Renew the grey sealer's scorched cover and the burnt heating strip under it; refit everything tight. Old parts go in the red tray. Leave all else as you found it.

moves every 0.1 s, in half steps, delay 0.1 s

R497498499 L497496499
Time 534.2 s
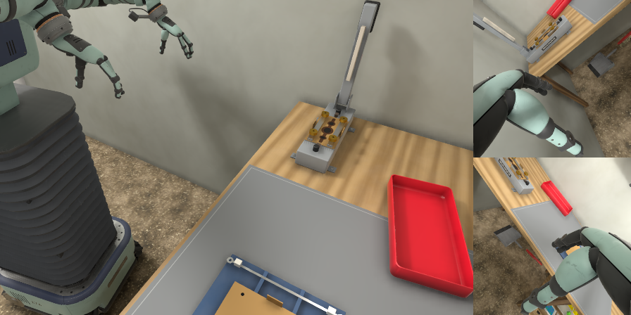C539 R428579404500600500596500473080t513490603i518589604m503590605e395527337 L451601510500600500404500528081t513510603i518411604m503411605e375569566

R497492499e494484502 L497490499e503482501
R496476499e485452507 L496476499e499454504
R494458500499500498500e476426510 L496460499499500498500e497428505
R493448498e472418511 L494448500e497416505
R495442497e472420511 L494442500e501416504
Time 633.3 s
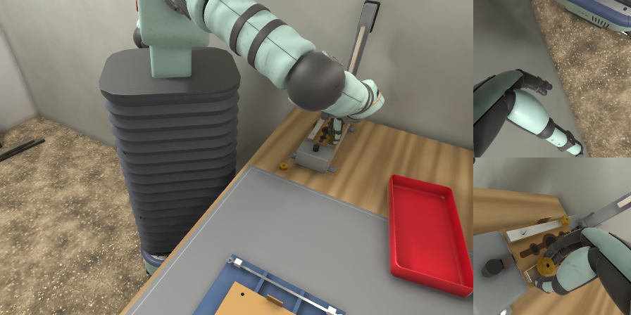C539 R575630436499600498520502598028t512519604i520560606m505560606e532552364 L419715564428567518431429487081t513510603i518411604m503411605e420599540

R496496506504576499500e443568481
R498498501501588497500
R501498497499606498500
R504498499499616498500
R502496499497618499500
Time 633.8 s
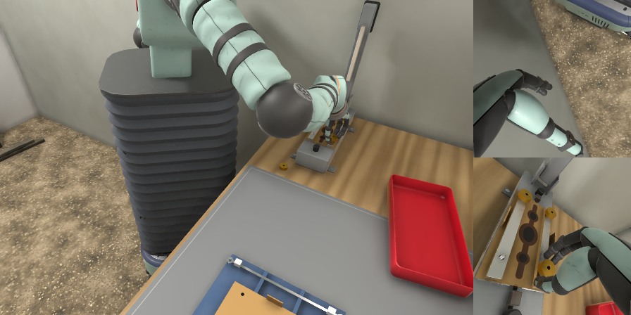C539 R574630437499600500586501551028t512519604i520560606m505560606e520567362 L419715564428567518431429487081t513510603i518411604m503411605e421599540

R502496499497618499500
R500498500497618499500
R498500501496604499500
R498500501496582499500
R498500501496550501500
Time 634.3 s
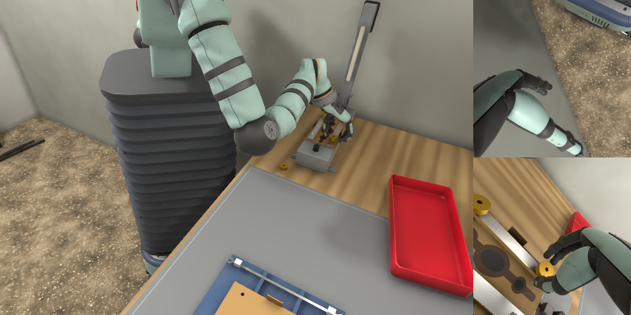C539 R575629436500600502582501443028t512519605i520560606m505560606e510598393 L419715564428567518431429487081t513510603i518411604m503411605e421599540

R496500501496520501500
hold
hold
R499498498t500501500i500497500m500498500
R500498500500496500500t500505500i500493500m500494500
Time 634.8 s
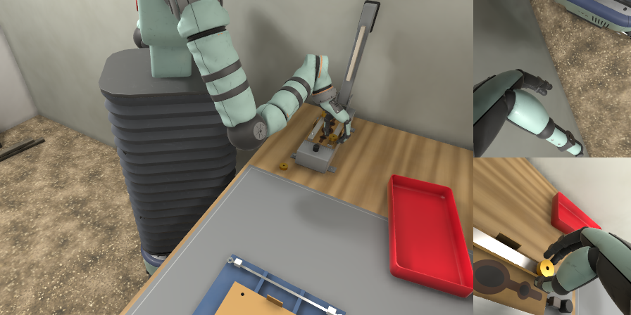C539 R575629437500600500572500431028t512519605i520560606m505560606e509600398 L419715564428567518431429487081t513510603i518411604m503411605e421599540

R500498500500492500500
R500498500500490500500t500505500m500495500
R500498500500484500500t501511497i499494498m500496498
R499498498501474502500t502523492i498488496m499490495
R499498498501456502500t503527489i498487495m499488494e522462432
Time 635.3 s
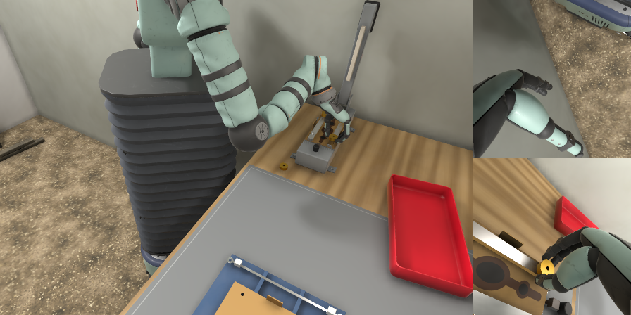C539 R575629437500600500578500437019t513523605i520554606m505555606e510598394 L419715564428567518431429487081t513510603i518411604m503411605e421599540

R499496498500438500500t502522491i498489495m500490495
R501496497500414500500t501522492i498487496m500489496
R501496497500394500500t501521492i498488496m500490496
R501496497503386501500
R500496500503386501500t501519494i498490497m500492497e530390431
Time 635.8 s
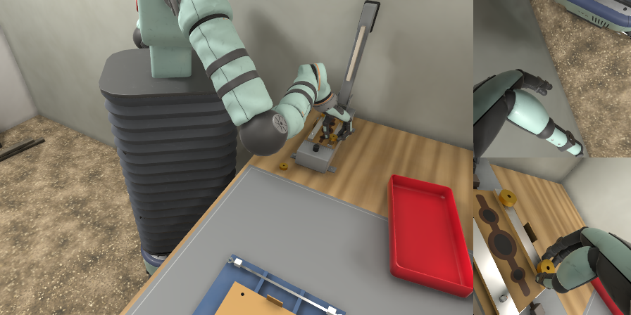C539 R575630437500600499600500500016t513524604i521553605m505554605e516581371 L419715564428567518431429487081t513510603i518411604m503411605e420599540

R500498500503386501500t500516495i498492497m501493497
R498498501503386501500t500513496i498493498m501494498
R499496498503400501500t501511497m500495498
R503496497500416500500i498494498m500493498
R505496496499420498500t503513497i498492498
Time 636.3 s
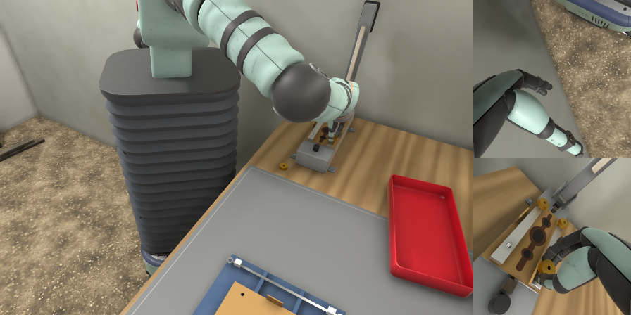C539 R574630437499600500551501586017t511524604i521553605m505555605e528554362 L419715564428567518431429487081t513510603i518411604m503411605e420599540

R502496499500406500500t501516495i498490497m500492497
R502496499503392501500t500518494i498488496m500491496
R501496502503386503500t499516495m500491497
R501494502501386502500t500515496i498489497m500492497
R501494502500386500500t500514496i498490497
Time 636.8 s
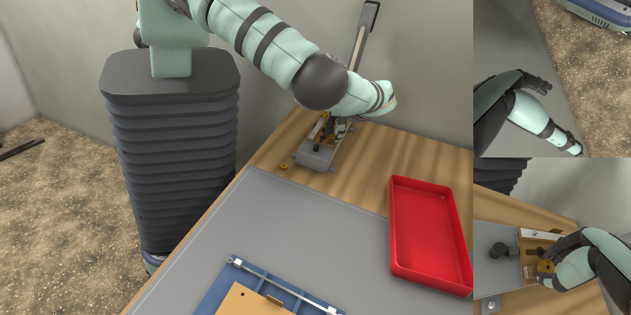C539 R575630436500600500464500593017t513525604i521554606m505555605e537556372 L419715564428567518431429487081t513510603i518411604m503411605e420599540

R501494502499386498500t500513496i498491497
R500494500497384499500t500511497i498492498m500494498
R500494500498388501500t500509497i499493498m500495498e539492578
R499496503498406501500i499494498
R499496503497430499500t501508498
